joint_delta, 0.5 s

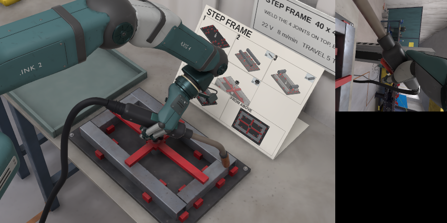R joints 37 84 53 106 124, 407 -233 1069, -15 73 -67, -99 -9 12, 5, tips 18 28 127, 20 56 124, 5 40 100. Torso joints 956. Base. Camera -246 -461 1886, 66 17 -73, 26 -97 1

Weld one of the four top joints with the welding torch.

R499501500502498495t499512498i500500500m501491488 B500500500
